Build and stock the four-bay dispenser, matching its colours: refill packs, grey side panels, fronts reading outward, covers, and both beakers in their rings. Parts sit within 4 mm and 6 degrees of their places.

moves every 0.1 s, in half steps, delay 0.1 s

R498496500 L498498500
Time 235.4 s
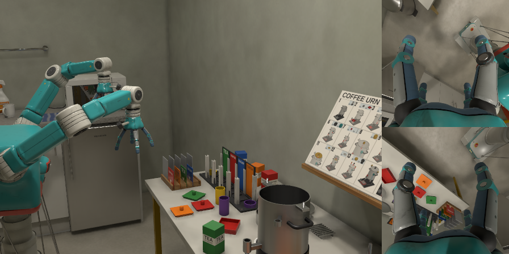C514 R436618647499600500472500596126t500427623i572500623m500572623r428500623e393577590 L389597747500600500527500404126t500573623i573500623m500427623r427500623e323558772

R498492500e506506497 L498492498e505504507
R496482499e513514494 L496482499e510504517
R498468498e518510496 L496466501e515498522
R498454498e518500500 L496454501e517490520
R496444501e515492504 L498444498e518484514
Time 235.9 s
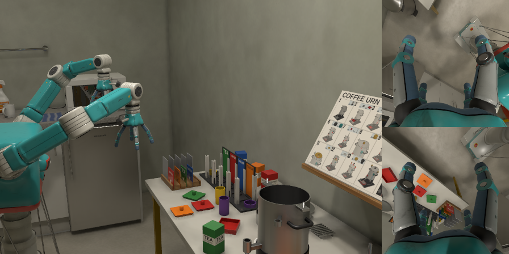C514 R436612647500600500472500596126t500427623i572500623m500572623r428500623e396578589 L389591747500600500527500404126t500573623i573500623m500427623r427500623e326558776

R498444500e511486509 L498444498e517480508
R500450498e507482507 L498452498e513476506
R498456498e507480505 L498458500e509474507
R498456500e505478505 L498456500e511474505
R498458500e505476505 L498456498e511474505
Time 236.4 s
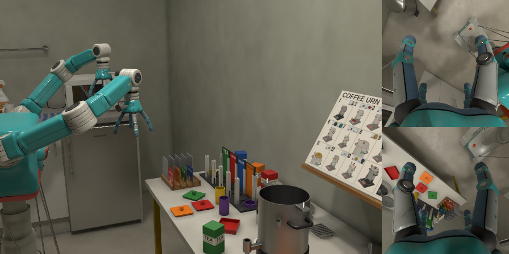C514 R436599647500600500472500596126t500427623i572500623m500572623r428500623e398573591 L389578747500600500527500404126t500573623i573500623m500427623r427500623e329551778

R498458500e505476505 L500458500e511474505
R498456500e505478507 L500456500e511474505
R498456500e505478507 L498456500e511476505
R498460500e502472504 L498460498e513478504
R498470498e502470498 L498470498e513482508
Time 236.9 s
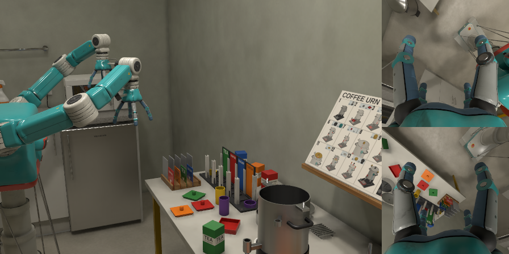C514 R436588647499600500472500596126t500427623i572500623m500572623r428500623e399566593 L389567747500600500527500404126t500573623i573500623m500427623r427500623e332544779

R500484498e499482496 L498484500e513498508
Le509508505
R498498500
hold
hold
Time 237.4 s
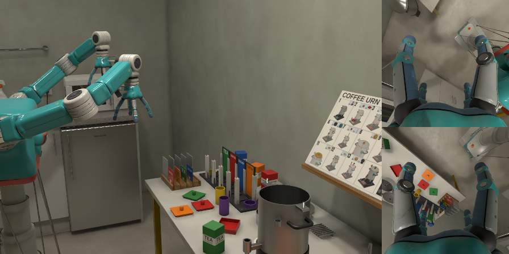C514 R436587647499600500472500596126t500427623i572500623m500572623r428500623e399564592 L389565747500600500527500404126t500573623i573500623m500427623r427500623e334545780

R486492482t500502500i499500500m500499500r501500500e495492478
R473490463t500510500i490500500m500490500r510500500e485482449
R456486439t500512500i488500500m500488500r512500500e472470423
R444484424t500510499i489500499m500489499r511500499e456462407
R437482415t500507499i490500499m500490499r510500499e443458402
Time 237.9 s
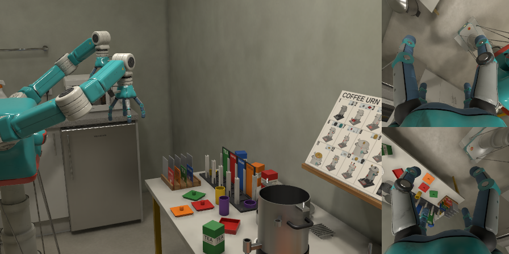C514 R426584633500600500472500596106t500440623i559500623m500559623r441500623e393558577 L389565747500600500527500404126t500573623i573500623m500427623r427500623e334544780

R436482413t500506500i489500500m500489500r511500500e435462405 L498496498
R436484413t500505500i488500500m500488500r512500500e436478411
R437484415t500506500i488500500m500488500r512500500
R439484415500500500500t500507500i488500500m500488500r512500500
R439484415t500508500i489500500m500489500r511500500
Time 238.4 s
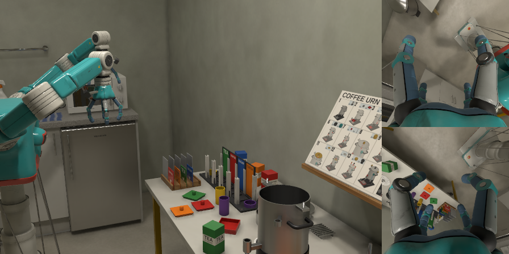C514 R410581610500600500472500596079t500450623i542500623m500542623r458500623e377554554 L389565747500600500527500404126t500573623i573500623m500427623r427500623e334544780

R439484415t500509500i495500500m500495500r505500500
R441484419t500509500i496500500m500496500r504500500
R453486435i499500500m500499500r501500500
R468490458t500507499i486500497m500486497r514500497
R483494480t500503500i499500500m500499500r501500500
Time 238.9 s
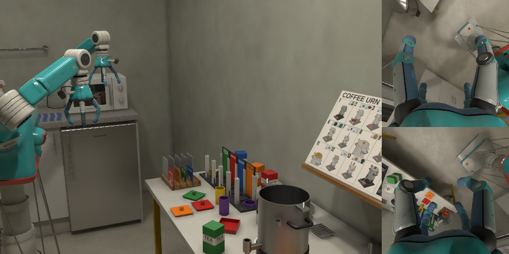C514 R398578594500600500472500596061t500461623i535500623m500535623r465500623e362557540 L389565746500600500527500404126t500573623i573500623m500427623r427500623e334544780

Rt500507499i492500498m500492498r508500498
Rt500501501i505500501m500505501r495500501
hold
hold
Rt500499500
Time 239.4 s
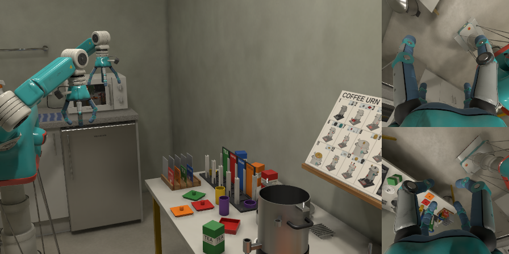C514 R398578593500600500472500596059t500463623i536500623m500536623r464500623e361557540 L389565746500600500527500404126t500573623i573500623m500427623r427500623e334544780

R498496498
R498494498
hold
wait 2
B502500498
B507500491
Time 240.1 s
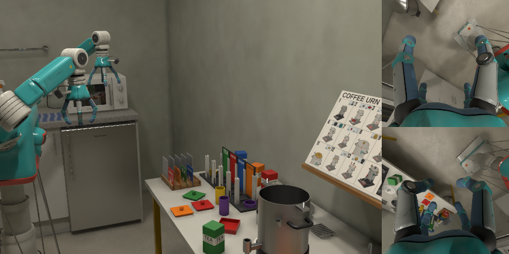C514 R398578593500600500472500596060t500463623i536500623m500536623r464500623e362557540 L389565747500600500527500404126t500573623i573500623m500427623r427500623e334544780

B514500480
B522499468
R500500498 L504500498 B530498458
B536497451
B543496445
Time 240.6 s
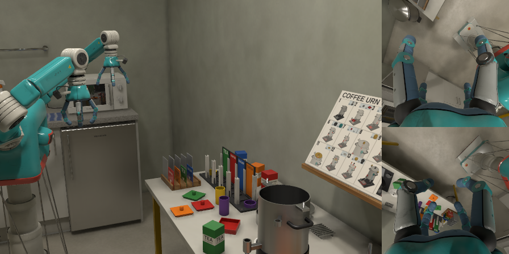C514 R400578586500600500482500598060t500463623i536500623m500536623r464500623e357557536 L407565739500600500517500401126t500573623i573500623m500427623r427500623e361544778

L502498500 B548495442
R502498498 B553493439
B556492436
B559491436
B561489439
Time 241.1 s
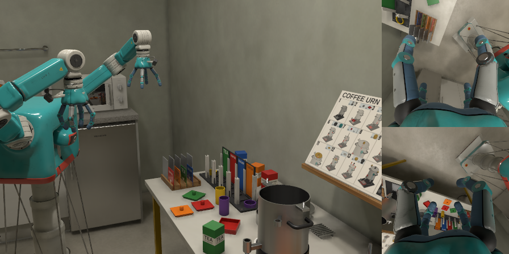C514 R401578565500600500512500599060t500463623i536500623m500536623r464500623e347557531 L455565709500600500486500401126t500573623i573500623m500427623r427500623e418544761

B562487440
B561486440
B560485443
B559483448
B556482453
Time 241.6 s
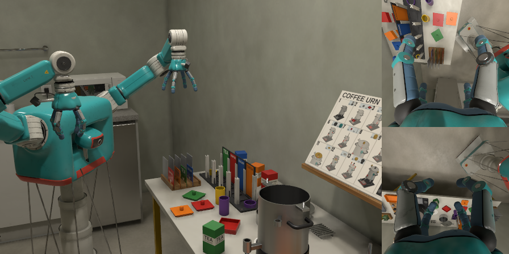C514 R400577546500600500540500592060t500463623i536500623m500536623r464500623e338557528 L492565668500600500459500409126t500573623i573500623m500427623r427500623e472544729

B552481457
B546480465
B539479475
B532477484
R498496502 B524476493
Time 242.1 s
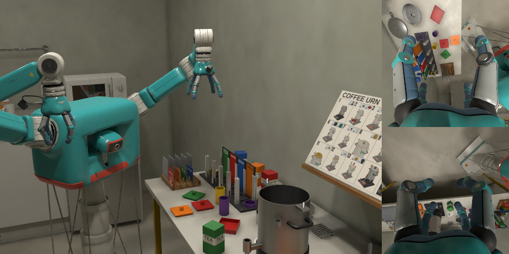C514 R397578532500600500557500582060t500463623i536500623m500536623r464500623e333557528 L512565634500600500441500419126t500573623i573500623m500427623r427500623e504544698

L495496505 B516476502
B508475513
R495496505
hold
hold
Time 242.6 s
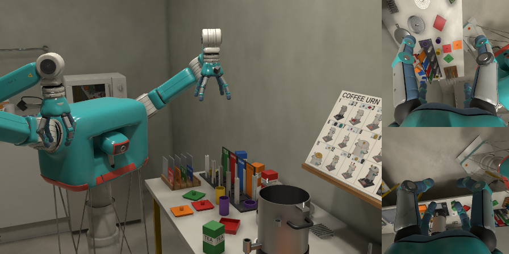C514 R401578530500600500557500582060t500463623i536500623m500536623r464500623e337557525 L516565632500600500442500419126t500573623i573500623m500427623r427500623e507544696

hold
hold
hold
hold
hold
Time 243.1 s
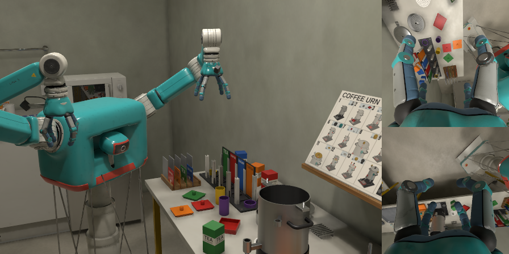C514 R402578530500600500557500582060t500463623i536500623m500536623r464500623e337557525 L516565632500600500442500419126t500573623i573500623m500427623r427500623e507544696

hold
L512506517500494498500t500497500i497500500m500503500r503500500e501498520 B500500500
L530518532498488496500t500489500i489500500m500511500r511500500e501496542
L549532548498480496500t500488500i488500500m500512500r512500500e498494563
L560540563495474495500t500490500i489500500m500511500r511500500e496496575
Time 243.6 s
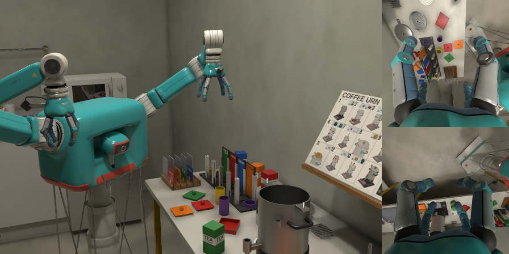C514 R402578529500600500557500582060t500463623i536500623m500536623r464500623e338557524 L521568636502600499447500415117t500565624i565500624m500435624r435500624e507544704

R494496503 L565546568495472493500t500493500i489500500m500511500r511500500e499508575
L569552568497472492500t500495500i489500500m500511500r511500500e507522568
L569556566497472492500t500495500i489500500m500511500r511500500e510530559
L567554564497472492500t500494500i489500500m500511500r511500500e505530556
L565556566499472492500t500493500i496500500m500504500r504500500e502530550
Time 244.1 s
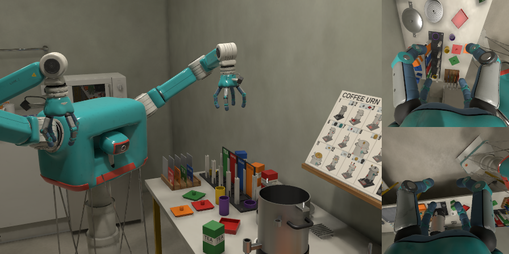C514 R402578529500600500557500582060t500463623i536500623m500536623r464500623e337557524 L539583654508600497470500404090t500554624i549500623m500451623r451500623e508549722

L565558564499472492500t500492500i495500500m500505500r505500500e502528546
L565560564499472492500t500492500
L562562563499472492500t500495500i486500498m500514498r514500498
L560566563501470492500t500501500i499500500m500501500r501500500
L558566561501470492500t500499500
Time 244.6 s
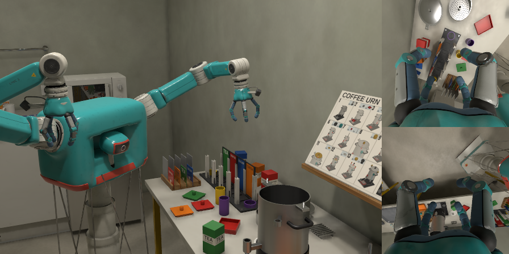C514 R401577530500600500557500582060t500463623i536500623m500536623r464500623e337557525 L558601672516599500499500400069t500544624i538500623m500462623r462500623e509557732

R500498500 L558568561501472492500
L558572557501472490500
L555576553501472490500
L553578552501472492500
L549580548503472492500
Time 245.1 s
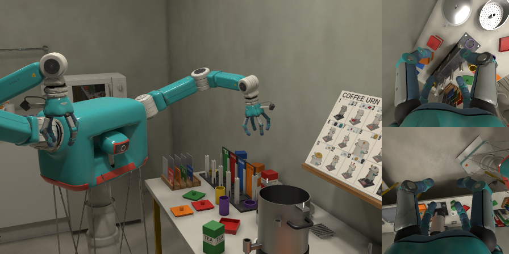C514 R401578529500600500557500582060t500463623i536500623m500536623r464500623e337557525 L572619686523597505523500403072t500543624i543500623m500457623r457500623e510565736

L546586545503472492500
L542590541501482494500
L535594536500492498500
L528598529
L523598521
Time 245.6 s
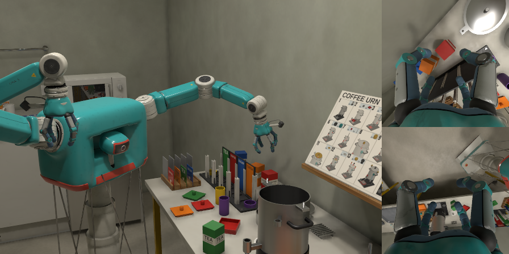C514 R401578529500600500557500582060t500463623i536500623m500536623r464500623e337557525 L584647698525596511539500408072t500543624i543500623m500457623r457500623e514575733

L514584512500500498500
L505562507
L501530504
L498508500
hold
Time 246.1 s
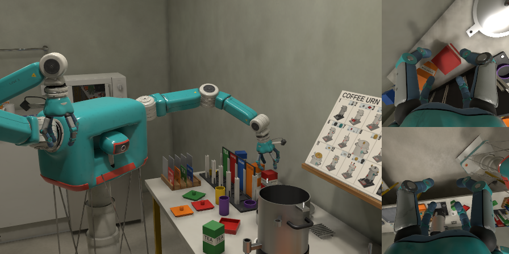C514 R401578529500600500557500582060t500463623i536500623m500536623r464500623e337557525 L586661699526596510539500408072t500543624i543500623m500457623r457500623e516582731

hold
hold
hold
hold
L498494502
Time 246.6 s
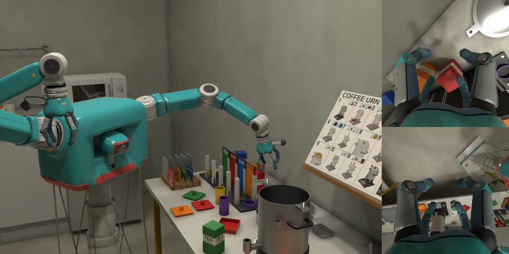C514 R401578529500600500557500582060t500463623i536500623m500536623r464500623e337557525 L586661699526596510539500408072t500543624i543500623m500457623r457500623e516582731

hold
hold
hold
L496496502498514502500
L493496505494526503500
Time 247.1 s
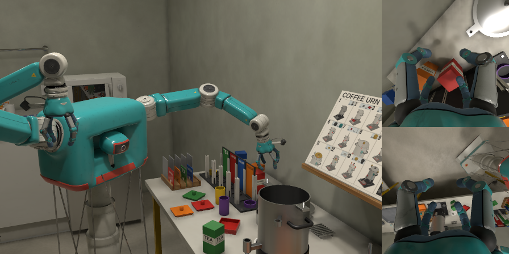C514 R401578529500600500557500582060t500463623i536500623m500536623r464500623e337557525 L586661700526596510538500407072t500543624i543500623m500457623r457500623e516582732

L489496505492534503500
L489496505493536505500e490492519
L489498505493538507500
L491496505493538505500
L491496505493536505500
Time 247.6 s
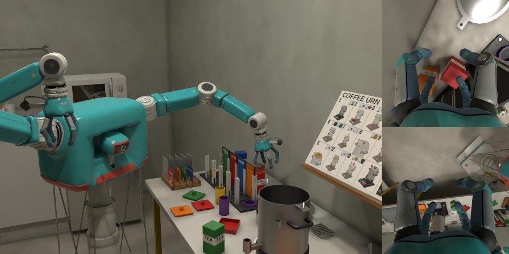C514 R401578529500600500557500582060t500463623i536500623m500536623r464500623e337557525 L583661700522597496507495400072t500543624i543500623m500457623r457500623e513581738

L491498507493536507500
L491496505493538507500
L491498505495538509500
L491496505495538509500
L490496503495538509500
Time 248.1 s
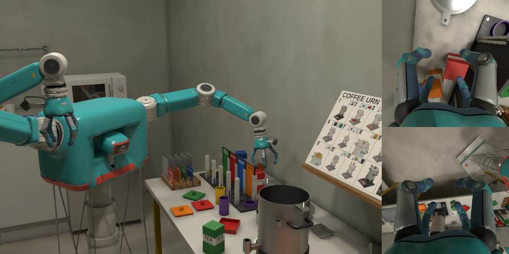C514 R401578529500600500557500582060t500463623i536500623m500536623r464500623e337557525 L581660702513598485474488404072t500543624i543500623m500457623r457500623e513583740

L490496503497538508500
L491498505497538508500
L491496505497536508500
L491498505497536508500
L490496503499538508500
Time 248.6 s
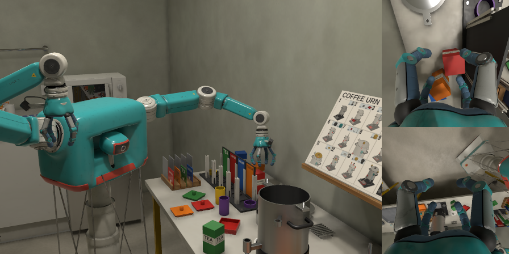C514 R401578529500600500557500582060t500463623i536500623m500536623r464500623e337557525 L578660703498598480444482419072t500543624i543500623m500457623r457500623e514586737

L490496503499538508500
L490496503499538508500
L491496505501536508500
L490496503501536510500
L490496503503536510500
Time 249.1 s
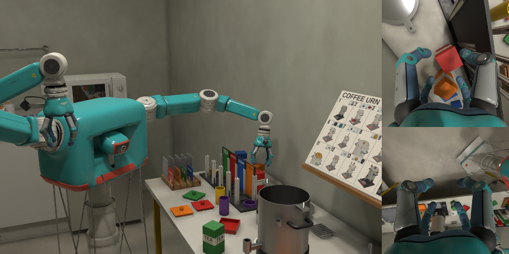C514 R401578529500600500557500582060t500463623i536500623m500536623r464500623e337557525 L576660704484597483422477443072t500543624i543500623m500457623r457500623e517590731

L492498503503536508500
L492496503503532506500
L494496501501520504500
hold
hold
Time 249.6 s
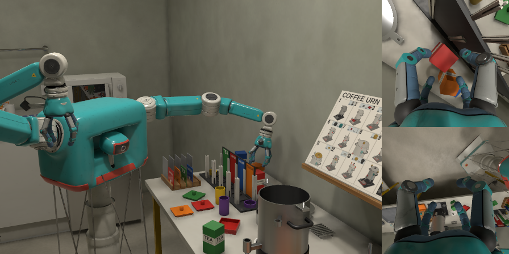C514 R401578529500600500557500582060t500463623i536500623m500536623r464500623e337557525 L574660704475596489411473464072t500543624i543500623m500457623r457500623e518592726

hold
hold
hold
L494518501
L490540499
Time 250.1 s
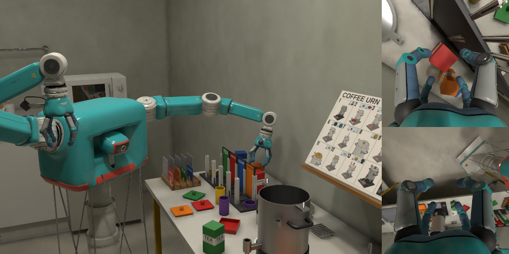C514 R401578529500600500557500582060t500463623i536500623m500536623r464500623e337557525 L573661704475596489411473464072t500543624i543500623m500457623r457500623e518592726

L490552497500498500500
L492554499t500496500i496500500m500504500r504500500
L496544501t500495500i495500500m500505500r505500500
L498530500t500495500i495500500m500505500r505500500
L498514500t500494500i495500500m500505500r505500500
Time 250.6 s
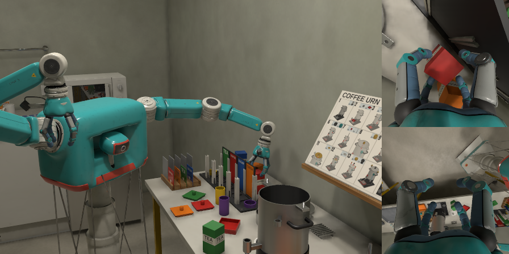C514 R401578529500600500557500582060t500463623i536500623m500536623r464500623e337557525 L572673704475596489411472463065t500540624i539500624m500461624r461500624e518599725

Lt500494500i494500500m500506500r506500500
Lt500494500i494500500m500506500r506500500
Lt500494500i494500500m500506500r506500500
Lt500499499i494500499m500500499r501500499
Lt500496498m500505498r505500498
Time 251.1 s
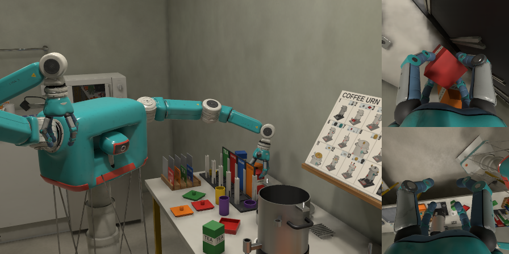C514 R401578529500600500557500582060t500463623i536500623m500536623r464500623e337557525 L572674704475596489411472463056t500534624i533500624m500465624r466500624e518599725

L500494502t500492497i491500497m500511497r510500497
L500478500t500488497i486500496m500516496r516500496
L500458500i486500495m500516496
L498438500r515500496
L496424502e496452519
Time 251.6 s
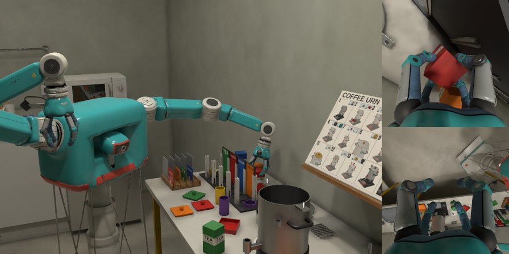C514 R401578529500600500557500582060t500463623i536500623m500536623r464500623e337557525 L572667704475596489411473463053t500532623i532500623m500466623r467500623e518595727

Re498500500 L496404502e494442517
L494392503
L492392503
L492400503500498502500
L495426505500488502500
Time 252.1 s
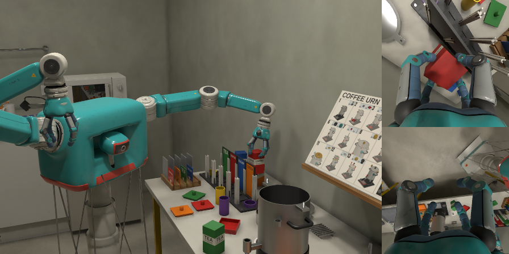C514 R401578529500600500557500582060t500463623i536500623m500536623r464500623e337557525 L571643704475596489411473463053t500532623i532500623m500466623r467500623e516581732

L494450503500476500500
L494464503500468500500
L494468503500464502500
L496470502498462502500
L496470502498462500500
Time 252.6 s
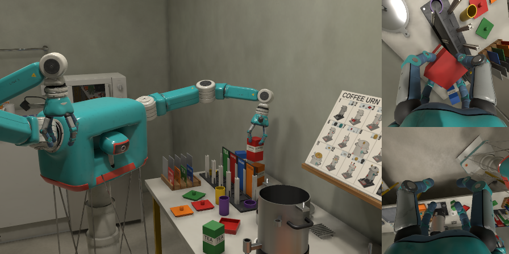C514 R401578529500600500557500582060t500463623i536500623m500536623r464500623e337557525 L570632705477596483424472442053t500532623i532500623m500466623r467500623e513576737

L495468505500462500500
L493468505500464500500
L492468503498464500500
L494470503498462500500
L493470505498462502500
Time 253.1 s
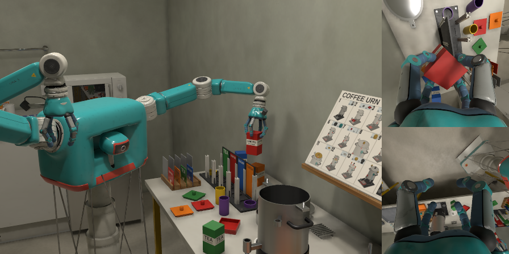C514 R401578529500600500557500582060t500463623i536500623m500536623r464500623e337557525 L569624705484596476448471419053t500532623i532500623m500466623r467500623e508572744

L493468505498462500500
L492468503500462500500
L491470505500462500500
L491470505498462500500
L489470505498464500500
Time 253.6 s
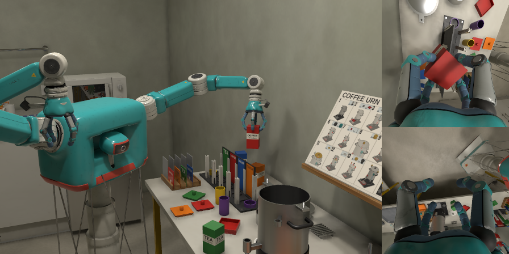C514 R401578529500600500557500582060t500463623i536500623m500536623r464500623e337557525 L567617706494595471480470407053t500532623i532500623m500466623r467500623e503569750

L489470505500464500500
L489470505500462500500
L489470505498462500500
L487472506498462500500
L485472506498462500500
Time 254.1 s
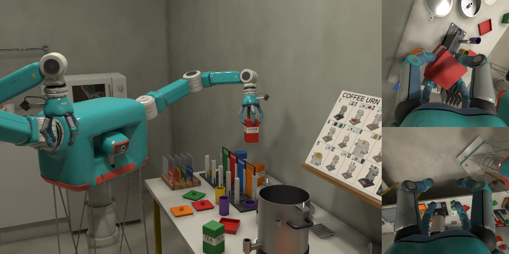C514 R401578529500600500557500582060t500463623i536500623m500536623r464500623e337557525 L565609707504595469513469406053t500532623i532500623m500466623r467500623e497567756

L483474506500462500500
L483474508500462500500
L481476508500462500500
L479480509498462500500i486499496m499515496r515499495
L477482511498462500500i486499496m499515496r515499495
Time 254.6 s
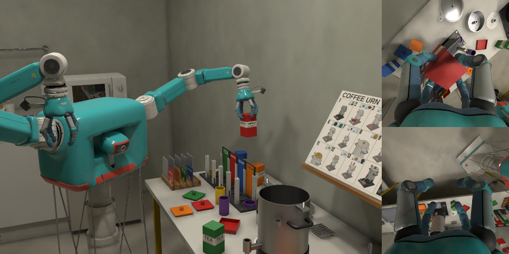C514 R401578529500600500557500582060t500463623i536500623m500536623r464500623e337557525 L560603709516595472547468418053t500532623i532500623m500466623r467500623e491565761

L475486511500462500500i486499496m499515496r515499496
L473490511500462500500i486499496m499515496r515499496
L473494511500462500500i486499496m499515496r515499496
L473498511500462498500i486499496m499515496r515499496
L473504511500462498500i486499496m499515496r515499496
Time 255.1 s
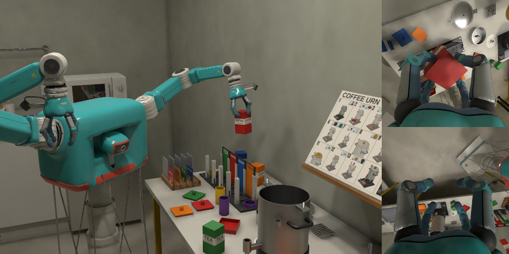C514 R401578529500600500557500582060t500463623i536500623m500536623r464500623e337557525 L554601712526594479573467440053t500532623i532500623m500466623r467500623e484565766

L475510511498462500500i486499496m499515496r515499496
L477512511498462500500i486499496m499515496r515499495e482508514
L477512509500462500500i486498496m499515496r515498495
L477514507500464500500i486498496m499515496r515498495
L479518509500462500500i486498496m498515496r515498496
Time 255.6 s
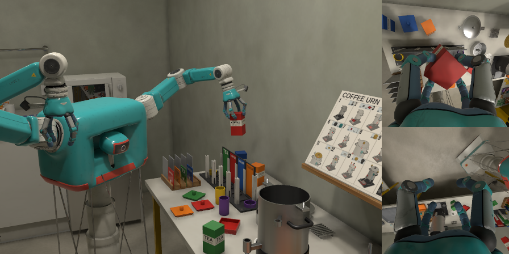C514 R401578529500600500557500582060t500463623i536500623m500536623r464500623e337557525 L548605715532594489589466468053t500532623i532500623m500466623r468500623e479566770

L481518508500462498500i486498496m498515496r515498496
L481518508500462498500i487498496m498515496r515498496
L481518508500462500500i487498496m498515496r515498495
L483518506500462500500i487498496m498515496r515498495
L485520506500462500500i486498496m498515496r515498495
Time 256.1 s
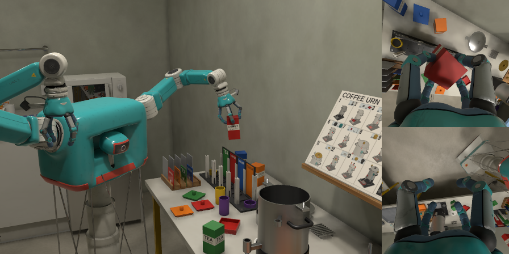C514 R401578529500600500557500582060t500463623i536500623m500536623r464500623e337557525 L543610717534594499594466497053t500532623i532500623m500466623r468500623e476566771

L485522506502462498500i487498496m498516495r515498495
L485526506502464498500i487498496m498516496r514498496
L483530506500468500500t500490497i487498496m498516496r514498496
L475554511500478500500i487498496m498515496r514498496
L468578516500488500500i487498496m498515495r515498495
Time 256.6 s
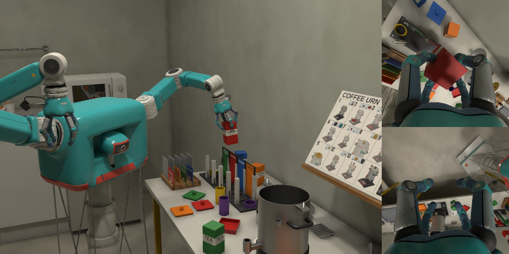C514 R401578529500600500557500582060t500463623i536500623m500536623r464500623e337557525 L538620719534593511589464528053t500532623i532500623m500466623r468500623e476565771

L468594516500494500500i487498496m498515495r515498495
L475598511i487498496m498515495r515498495e500506502
L487594506i487498496m498515496r514498496
L496586502i487498496m498515496r514498496
L498580502i487498496m498515496r514498496
